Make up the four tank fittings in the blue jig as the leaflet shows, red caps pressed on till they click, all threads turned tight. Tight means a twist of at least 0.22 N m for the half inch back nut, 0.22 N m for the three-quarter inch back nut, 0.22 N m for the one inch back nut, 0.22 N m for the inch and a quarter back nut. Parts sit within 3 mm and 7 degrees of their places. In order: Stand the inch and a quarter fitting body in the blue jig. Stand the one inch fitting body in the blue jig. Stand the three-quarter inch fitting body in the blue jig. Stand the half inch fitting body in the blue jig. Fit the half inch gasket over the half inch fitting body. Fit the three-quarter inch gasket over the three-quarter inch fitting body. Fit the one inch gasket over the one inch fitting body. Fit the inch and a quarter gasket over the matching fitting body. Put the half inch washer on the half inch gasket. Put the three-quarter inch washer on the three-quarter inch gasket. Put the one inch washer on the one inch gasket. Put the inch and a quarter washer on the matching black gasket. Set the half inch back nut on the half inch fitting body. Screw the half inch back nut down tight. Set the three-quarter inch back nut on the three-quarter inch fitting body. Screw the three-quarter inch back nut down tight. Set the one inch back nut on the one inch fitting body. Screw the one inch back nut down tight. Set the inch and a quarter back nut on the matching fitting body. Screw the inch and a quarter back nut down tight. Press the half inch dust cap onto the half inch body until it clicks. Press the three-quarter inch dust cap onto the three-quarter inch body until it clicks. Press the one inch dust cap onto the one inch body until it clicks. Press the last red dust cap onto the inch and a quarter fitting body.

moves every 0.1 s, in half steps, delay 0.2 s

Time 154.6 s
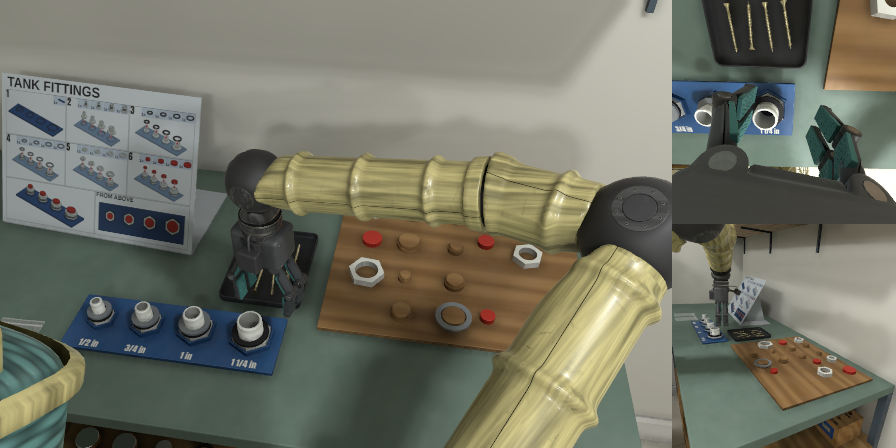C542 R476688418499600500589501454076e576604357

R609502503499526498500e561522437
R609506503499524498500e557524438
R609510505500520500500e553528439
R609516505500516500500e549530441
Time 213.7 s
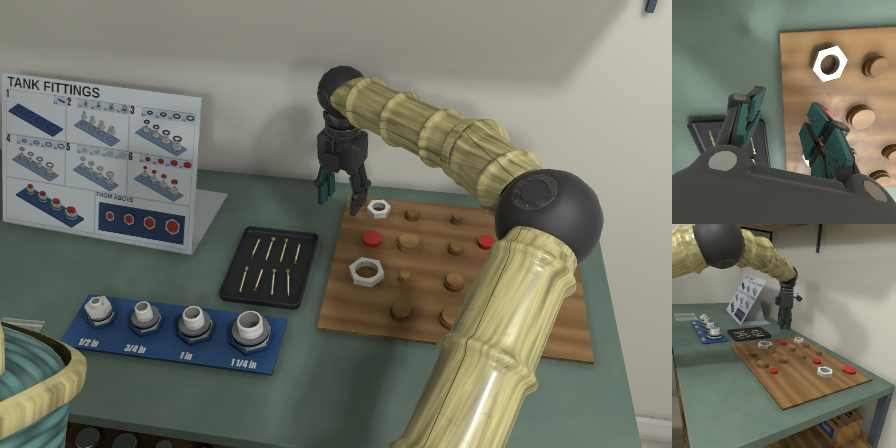C542 R506693483499600499587501451057e559616377

R545520527502500499500
R527512516
R511504507
hold
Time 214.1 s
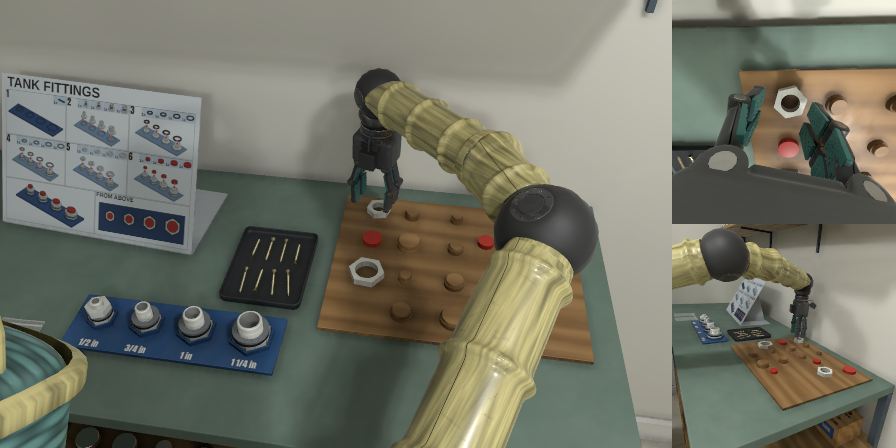C542 R521700492500600499588500453057e560623380

hold
hold
R500500500
hold
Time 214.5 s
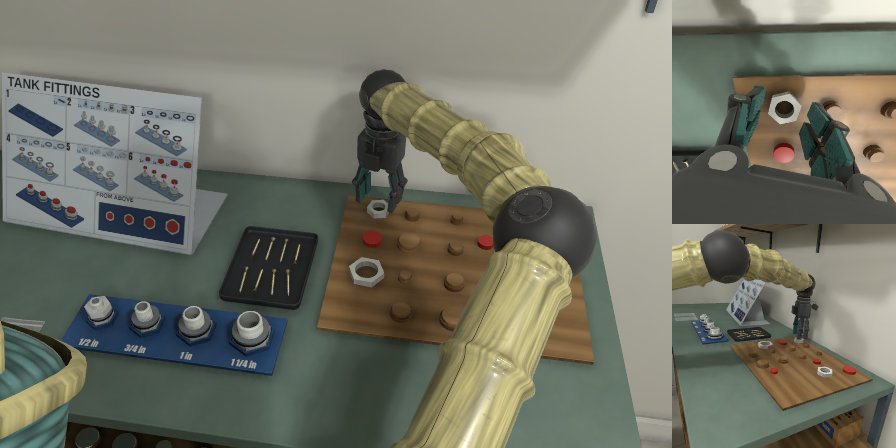C542 R523700492500600500588500453057e560623380

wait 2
R497510499
R499520496
R499526496
R501522497500498500500
